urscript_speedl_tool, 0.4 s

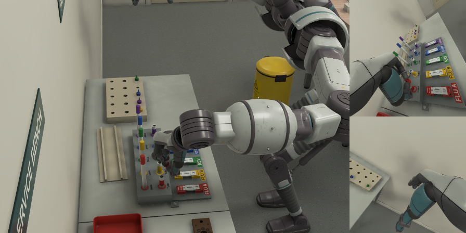R -82 732 1902, 0 100 0, -99 0 -11, 119, tips 21 -14 152, 30 130 154, 6 130 155. L -16 920 1073, -14 99 -2, 57 6 -82, 2, tips 24 -41 133, 27 -70 135, 9 -56 79. Camera 1014, 1 57 82, 100 -1 0

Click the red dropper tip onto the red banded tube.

speedl(in_tool([0.001, 0.000, 0.000, 0.00, 0.00, 0.00]), a=5) # right
rq_move(0) # right
set_thumb([0.000, 0.000, 0.000]) # right
set_index([0.000, 0.000, 0.000]) # right
set_middle([0.000, 0.000, 0.000]) # right
speedl(in_tool([-0.028, 0.000, 0.006, 0.00, 0.00, 0.00]), a=5) # left
rq_move(255) # left
set_thumb([0.000, 0.000, 0.000]) # left
set_index([0.000, 0.000, 0.000]) # left
set_middle([0.000, 0.000, 0.000]) # left
